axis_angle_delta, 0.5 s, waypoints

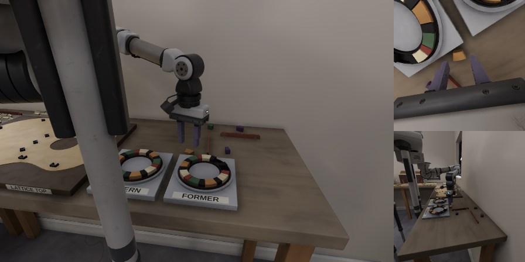R 402 -316 913, 0 0 -100, 58 81 0, 41. Base. Camera -157 -253 1220, 89 -14 -44, -14 -99 2

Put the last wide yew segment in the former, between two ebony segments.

position: 0.3 -0.3 -3.0; rotation: 0.08 0.01 -1.00 2.0
base: 0.0 0.0 0.0
